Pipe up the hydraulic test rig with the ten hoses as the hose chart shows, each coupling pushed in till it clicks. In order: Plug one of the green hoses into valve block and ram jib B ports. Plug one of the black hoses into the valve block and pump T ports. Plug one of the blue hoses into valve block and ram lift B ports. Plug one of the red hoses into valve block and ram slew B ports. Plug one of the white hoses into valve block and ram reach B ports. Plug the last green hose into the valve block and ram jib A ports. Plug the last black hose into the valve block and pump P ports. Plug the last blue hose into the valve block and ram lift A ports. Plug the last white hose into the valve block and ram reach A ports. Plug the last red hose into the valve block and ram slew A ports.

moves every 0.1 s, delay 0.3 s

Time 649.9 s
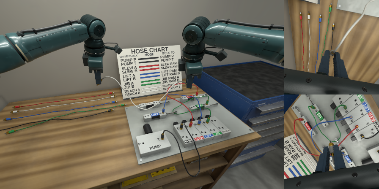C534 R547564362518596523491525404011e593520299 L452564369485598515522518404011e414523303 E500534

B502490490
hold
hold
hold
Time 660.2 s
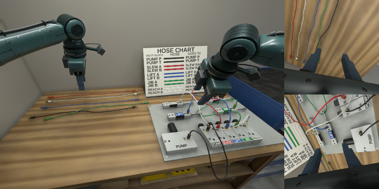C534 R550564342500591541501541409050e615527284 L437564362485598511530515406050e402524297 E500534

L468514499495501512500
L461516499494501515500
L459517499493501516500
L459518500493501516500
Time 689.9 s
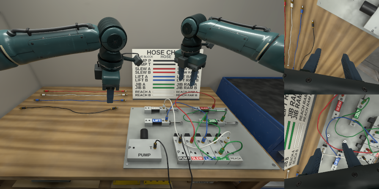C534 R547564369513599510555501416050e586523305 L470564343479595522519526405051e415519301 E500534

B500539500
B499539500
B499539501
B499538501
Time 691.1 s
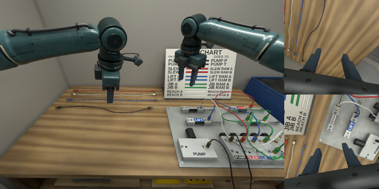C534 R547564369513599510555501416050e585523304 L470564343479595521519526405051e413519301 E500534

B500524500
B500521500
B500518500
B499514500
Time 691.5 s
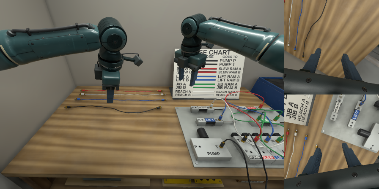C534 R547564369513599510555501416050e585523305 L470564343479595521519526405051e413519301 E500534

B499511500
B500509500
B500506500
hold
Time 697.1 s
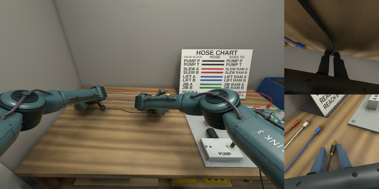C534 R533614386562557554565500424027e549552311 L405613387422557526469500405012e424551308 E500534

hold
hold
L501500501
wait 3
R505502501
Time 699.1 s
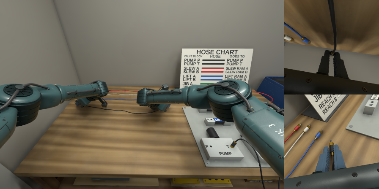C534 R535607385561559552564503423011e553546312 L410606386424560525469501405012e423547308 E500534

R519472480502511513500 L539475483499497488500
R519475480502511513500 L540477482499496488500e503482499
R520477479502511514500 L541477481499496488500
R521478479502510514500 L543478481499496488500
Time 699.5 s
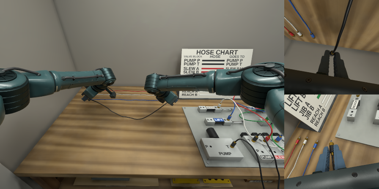C534 R542591375555570545548518414011e572532310 L429592379434572522474506404012e421535308 E500534

R521479480502510513500 L543479481499496487500
R520479480502511513500 L543480482500496487500
R521480480502511513500e532491481 L542480481500496487500
R521481480502510513500 L542480481499496487500
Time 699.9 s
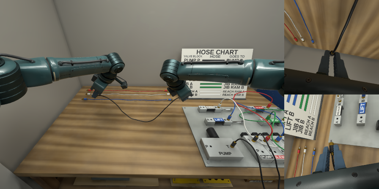C534 R550582367547578541532528409011e585528306 L445583371445582518480509402012e423530307 E500534

R521482480502510513500 L543480481499496486500e509490500
R521482480501510513500 L544482481499496486500e510491500
R521481481501510513500 L543481481500496487500e510493500
R520482482502510513500 L542481481500496487500e510494500
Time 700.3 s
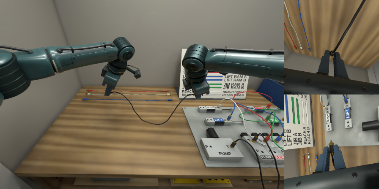C534 R559574358537585537511535407011e600525297 L464574363462591515488511401012e426527307 E500534

R517486485502508510500 L535485484499497489500
R512490489501505507500 L525490489499498492500
R506495494500503504500 L512495495
hold
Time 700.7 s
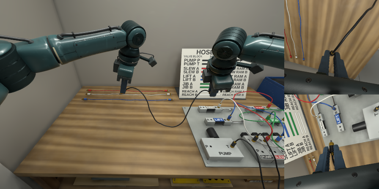C534 R568565350525590535490538408011e612525286 L482566355479597513496513401012e430523307 E500534

L500500500
hold
hold
hold
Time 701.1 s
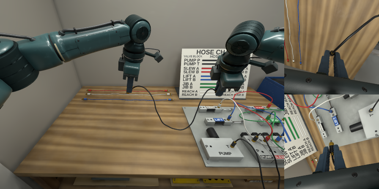C534 R571564348521591534485538409011e616525282 L487564353484598512498512401012e432522307 E500534

L500500500
hold
hold
R504501497501502502500 L508501497500499497500
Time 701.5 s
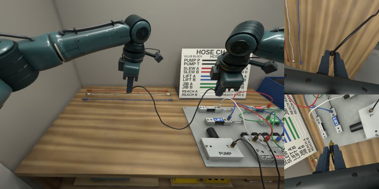C534 R571564348522591534485538409011e616525282 L487564353484598513498512401012e432522307 E500534

R510503491501505506500 L520503491500498494500
R516504485502507510500 L532505485500498490500
R522505480502509513500 L542507481500497487500
R524507478502511515500 L546507479500496486500e510507503
R525507478502512515500 L548508478499496485500e512507503
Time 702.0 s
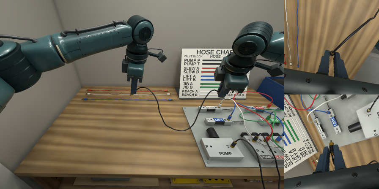C534 R573564345518592535478538410011e619527279 L493565350490599512501513401012e433523308 E500534

R524507478502511514500 L548509479499496485500
R524508479502511514500 L547510480500496485500
R525510479502511515500 L547510479500496485500
R525510478503512515500 L546511479500496485500
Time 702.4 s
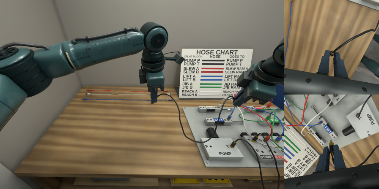C534 R585568335501593536454533418011e631535259 L516569340513598512510511401012e438528310 E500534

R525511478503512515500 L546512480500496485500e515514502
R525512479502511514500 L545513480499496485500e515514501
R525515479502511514500 L544516480499496486500e515515500
R525518478503511515500 L543520481500496487500e518520500
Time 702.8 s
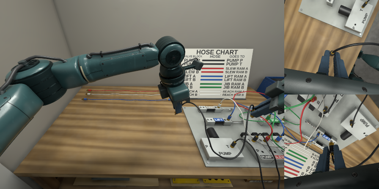C534 R594572327489591541436524428011e634540243 L534573332531594513517508402012e443533310 E500534

R525524479503511514500e492513454 L540524482500497487500e517522500
R524532479502511513500e490515461 L535529484500497488500e515524497
R518533484501508510500e491513472 L525531489500498492500
R510528492501504506500e494506483 L514526494500499495500
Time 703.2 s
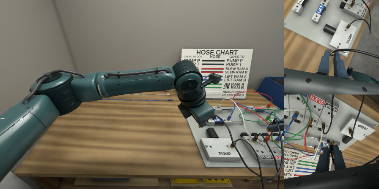C534 R607581317475584548419509442011e633547218 L555582323551585515525502403012e452542311 E500534

R504520496500502502500 L505519498
R502508499 L501508500
R500502499500500500500
hold
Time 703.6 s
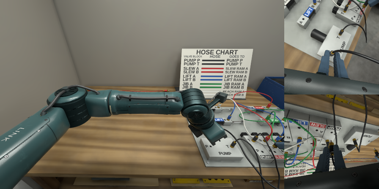C534 R612593312470580551414500449011e630551209 L563593319558580516527500404012e456551310 E500534

hold
hold
hold
L499499500
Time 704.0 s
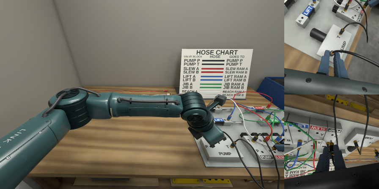C534 R612593312470580551414500449011e630551209 L563594319558580516527500404012e456551310 E500534

hold
hold
hold
hold
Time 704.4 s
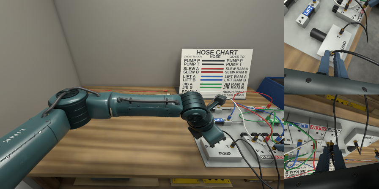C534 R612593312470580551414500449011e630551209 L563594319558580516527500404012e456551310 E500534

hold
R497506503 L502506500
R493512506 L504512500
R493513506 L505513500
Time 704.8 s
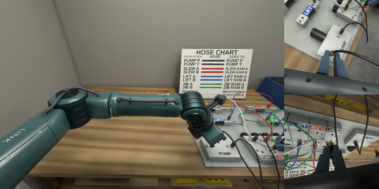C534 R612593312470580551414500449011e630551209 L563593319558580516527500404012e456551310 E500534

R495512504 L503511500
R498509501 L501508500
R500506500 L501506500
R500505500 L501506500
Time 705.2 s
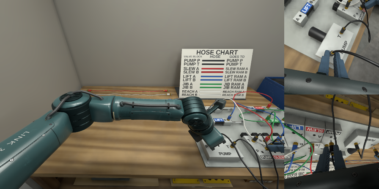C534 R609598314470580551414500449011e631550211 L564598320558580516527500404012e457553309 E500534

R500506500 L500506500
hold
hold
hold
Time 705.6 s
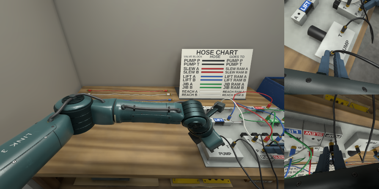C534 R609601315470580552414500449011e631550212 L565601320558580516527500404012e458555309 E500534

hold
hold
R500507500 L500507500
R500512500 L500512500500500501500
R501516500 L500515500
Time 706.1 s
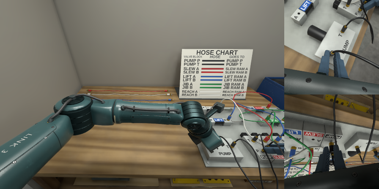C534 R609601315470580552414500449011e631550212 L565601320558580516527500404012e457555309 E500534

R501518500 L500518500
R501517500 L500518500
hold
hold
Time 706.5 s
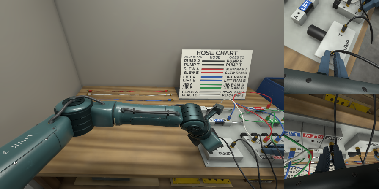C534 R609603315469579553414501449011e632550212 L565603320560578517527501404012e458557309 E500534

R502513499 L499513500
R502507500 L499506500
R502500500 L499500500
R502499500 L499498500
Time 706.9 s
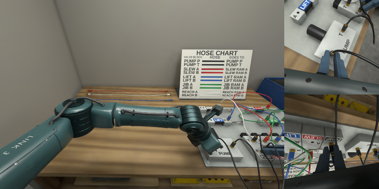C534 R609603315469578554414501449011e632550212 L565603320560578518527501404012e458557309 E500534

R501498500
hold
hold
R501499500 L499499500
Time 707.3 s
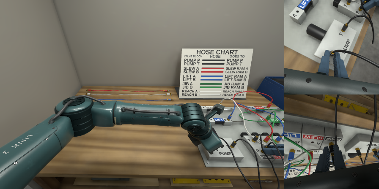C534 R609602314469580551414499449011e631550212 L564602320558580516527500404012e457556308 E500534

R500500500500500500511 L500500500500500500511
hold
hold
hold
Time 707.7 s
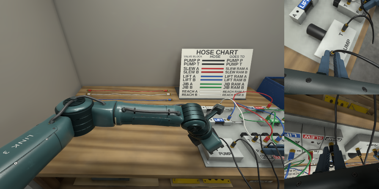C534 R609603315469580551414499449014e631549212 L565603320558580516527500404016e458556308 E500534

R501499499 L498499500
R504490494 L492489498
R506479489e495506487 L486477496
R508468485e493508484 L482464495e482479506
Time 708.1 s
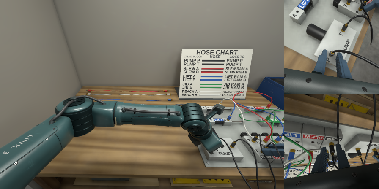C534 R609602314469580551414499449022e631549212 L564602320558580516527500404023e457556308 E500534

R508462485500500500528e494506487 L478457495500500500528e480472506
R499462492500497498500 L469461498499500503500e475474504
R487466501500493494500 L459470501498500507500
R477474511500490491500 L452479503497500509500
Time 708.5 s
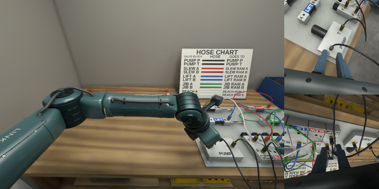C534 R612589309469580551414500449027e629552206 L557588318558580517527500404027e450547311 E500534

R471482516500489490500 L447485504496500510500
R468487517501488490500 L445489504496500511500
R467490518501487489500 L445491504496500512500
R467491518501487489500 L445491504496499512500e466485492
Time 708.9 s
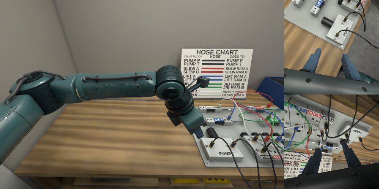C534 R606578311472583548421508440050e631550210 L539578318550586514527500404051e439541311 E500534

R467491518501488489500 L444491505496499511500
R467491518500488489500 L443492505496500512500
R466492519500487489500 L443493505496500512500
R467493519501488490500 L443493505497500512500
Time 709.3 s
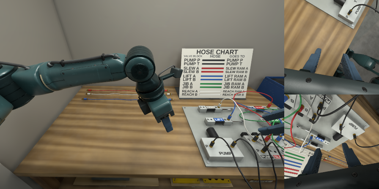C534 R590572319479587544438523425050e635544230 L512572320533594510529500404051e420534307 E500534

R467493518501488490500e492484545 L443493505496500512500
R467493518501487489500e489483546 L444492504496500512500
R468493519501487489500e485481545 L443493505496500512500
R468495519500488489500e482483544 L443494505496500511500
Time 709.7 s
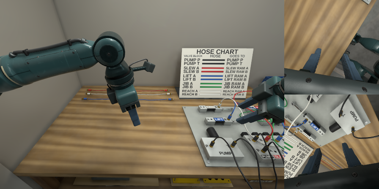C534 R575569327485590542458532415050e633538251 L488569322517599505529500404051e407531301 E500534

R468493519501488489500 L443493505496500511500e477493482
R467493519501488489500 L443493505496499512500e479484480
R504500496500502502500 L499500499500500500500
hold
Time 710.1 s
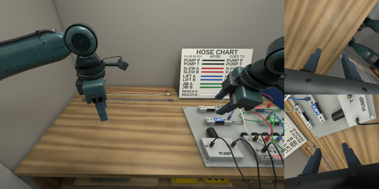C534 R563567334492591540478538410050e628532266 L466567323502600500529499404051e399529296 E500534

hold
L497502501
hold
B500500498
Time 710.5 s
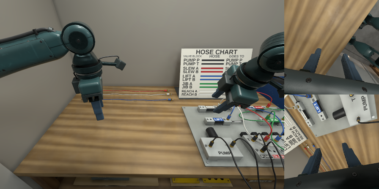C534 R562567334492591540479538410050e626531269 L466567324502600500529499404051e397529295 E500534

L499501500 B500498490
B501495476
L501500499 B502491459
B503488446
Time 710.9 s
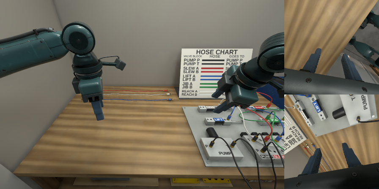C534 R562567334492591540479538410050e627531269 L466567324502600500529499404051e398529295 E500534

L501500500 B503487438
B503486435
B503487437
B503488444
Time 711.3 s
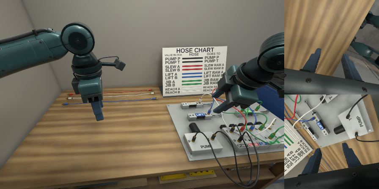C534 R562567334492591540479538410050e626531268 L466567323502600500529499404051e397529295 E500534

B502491457
B501495473
hold
hold
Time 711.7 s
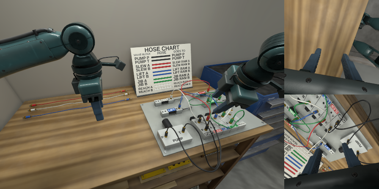C534 R562567334492591540479538410050e626531268 L466567323502600499529499404051e397529295 E500534

hold
hold
hold
hold
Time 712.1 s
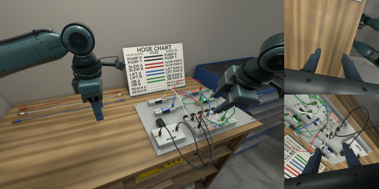C534 R562567334492591540479538410050e626531268 L466567323502600500529499404051e398529295 E500534

L497500501
L486502504500501503500
L473505507499502506500
L459508510499503509500e487494488
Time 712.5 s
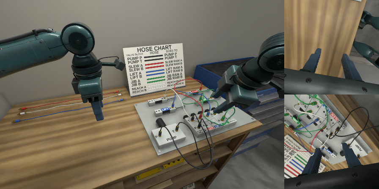C534 R562567334492591540479538410050e626531268 L466567323502600500529499404051e397529295 E500534

L450509513499503512500e484486483
L446508514498503512500e486488484
L446509514498504512500e487491485
L446510514499504512500e489493487
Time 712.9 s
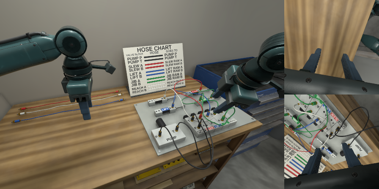C534 R562567334492591540479538410050e626531268 L452570327492600499526501403051e393529292 E500534

L446509514499503513500e490498489
L447509514499503513500e491503491
L448510514499504512500e492506493
L447511514499504512500e492504492
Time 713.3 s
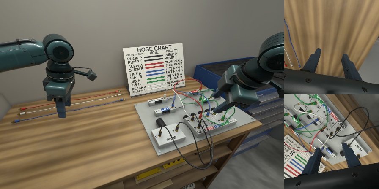C534 R562567334492591540479538410050e626531269 L425574334471596497520502402051e387525284 E500534

L447511514499504512500
L447510515499504513500
L448511515499503513500
L448512515499503512500
